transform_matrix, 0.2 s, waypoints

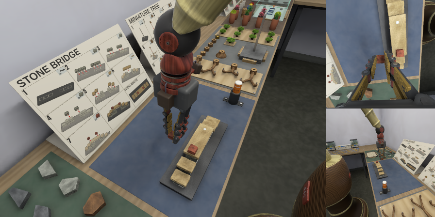R 562 60 118, 2 1 -100, -99 11 -2, 21. Base. Camera 397 365 545, 39 -60 -70, -86 -51 -4
matrix: -0.110 -0.994 0.019 0.562 -0.994 0.110 0.007 0.060 -0.009 -0.019 -1.000 0.118; gripper: 0.021
base: 0.000 0.000 0.000

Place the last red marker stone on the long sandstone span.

matrix: -0.058 -0.998 0.012 0.534 -0.998 0.058 0.001 0.018 -0.002 -0.012 -1.000 0.126; gripper: 0.015
